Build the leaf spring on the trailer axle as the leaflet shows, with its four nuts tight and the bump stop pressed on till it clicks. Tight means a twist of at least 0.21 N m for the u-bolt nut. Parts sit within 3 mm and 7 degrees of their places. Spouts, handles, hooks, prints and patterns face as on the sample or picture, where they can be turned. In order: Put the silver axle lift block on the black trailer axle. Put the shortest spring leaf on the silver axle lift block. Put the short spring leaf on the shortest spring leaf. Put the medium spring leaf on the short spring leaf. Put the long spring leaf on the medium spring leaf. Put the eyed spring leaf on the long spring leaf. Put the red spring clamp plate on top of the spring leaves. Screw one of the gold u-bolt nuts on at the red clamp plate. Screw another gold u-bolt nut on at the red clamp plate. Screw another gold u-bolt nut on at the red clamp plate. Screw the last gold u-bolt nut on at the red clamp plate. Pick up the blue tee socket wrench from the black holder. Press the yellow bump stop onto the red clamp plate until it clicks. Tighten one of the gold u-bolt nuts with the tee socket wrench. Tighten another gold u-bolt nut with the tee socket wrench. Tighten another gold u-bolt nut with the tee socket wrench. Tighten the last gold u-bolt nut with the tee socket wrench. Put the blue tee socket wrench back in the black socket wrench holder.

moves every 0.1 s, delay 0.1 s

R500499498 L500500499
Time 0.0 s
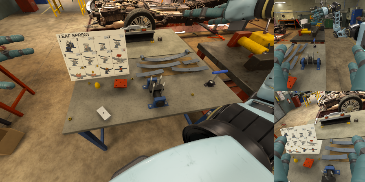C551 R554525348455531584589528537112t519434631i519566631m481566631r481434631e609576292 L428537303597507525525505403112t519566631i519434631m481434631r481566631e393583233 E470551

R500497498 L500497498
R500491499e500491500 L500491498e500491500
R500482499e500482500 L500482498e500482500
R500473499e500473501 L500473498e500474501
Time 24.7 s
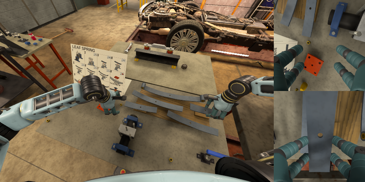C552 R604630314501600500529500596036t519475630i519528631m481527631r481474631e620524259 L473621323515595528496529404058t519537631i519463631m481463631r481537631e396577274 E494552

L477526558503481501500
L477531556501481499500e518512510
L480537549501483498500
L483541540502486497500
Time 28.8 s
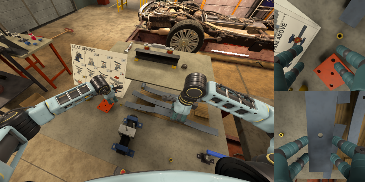C552 R551622306500600499529500596036t519475630i519528631m481527631r481474631e617578270 L462643352506593537528534410058t519537631i519463631m481463631r481537631e405585277 E494552

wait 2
R495498497501500501500
R488498495501500502500
R476497492500500507500
R466497490498500512500
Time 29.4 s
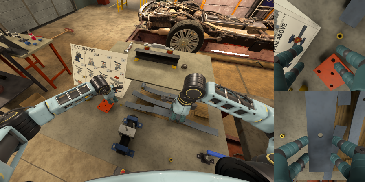C552 R549622306499600500529500596036t519475630i519528631m481527631r481474631e616579270 L462643352506593537528534410058t519537631i519463631m481463631r481537631e405585277 E494552

R458496488496500517500
R453496486495500519500
R446496485495500517500
R440496483495500512500
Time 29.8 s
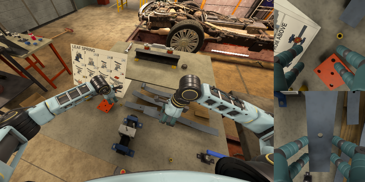C552 R534621302481598496528510596036t519475630i519528631m481527631r481474631e613584272 L462643352506593537528534410058t519537631i519463631m481463631r481537631e405585277 E494552

R436496482498499503500
R436496482501500495500e438516546
R440497483504500487500e431500554
R446499485506500483500e428485554
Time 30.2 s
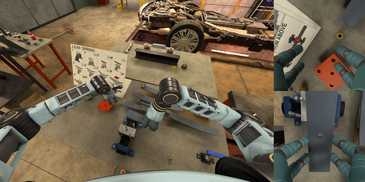C552 R513620297479598493528513595036t519475630i519528631m481527631r481474631e597593282 L462643352506593537528534410058t519537631i519463631m481463631r481537631e405585277 E494552

R451503486506499483500e429478546
R457506487505499485500e437475536
R470510490503500491500e458480522
R484511494502500496500e479487511
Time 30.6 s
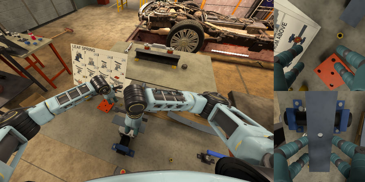C552 R498622292499600498528502596036t519475630i519528631m481527631r481474631e574587298 L462643351506593537528534410058t519537631i519463631m481463631r481537631e405585277 E494552

R495508497e495493504
hold
hold
Rt500522492i500464483m500464483
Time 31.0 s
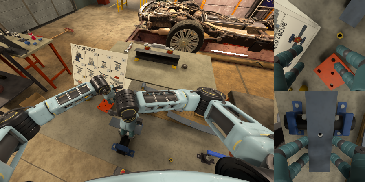C552 R495625291502600499528500596036t519475630i519528631m481527631r481474631e568584301 L462643351506593537528534410058t519537631i519463631m481463631r481537631e405585277 E494552

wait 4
R501498499
hold
R501498499
hold
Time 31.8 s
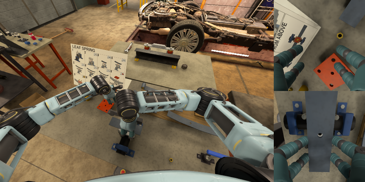C552 R495625292501600499528500596036t519475630i519527631m481526631r481474631e569584301 L462643351506593537528534410058t519537631i519463631m481463631r481537631e405585277 E494552

hold
R502499499
R503501498e503495502
R503503498e504495502
R502504498e503495502
R501505498500501501500e501496501
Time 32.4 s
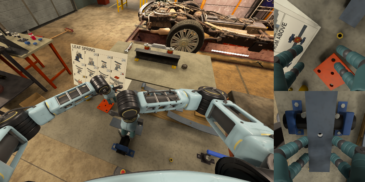C552 R496626291501600499528500596036t519475630i519527631m481526631r481474631e570583302 L462643351506593537528534410058t519537631i519463631m481463631r481537631e405585277 E494552

R501506499e502496501
R501506499
R501506499
R501506499
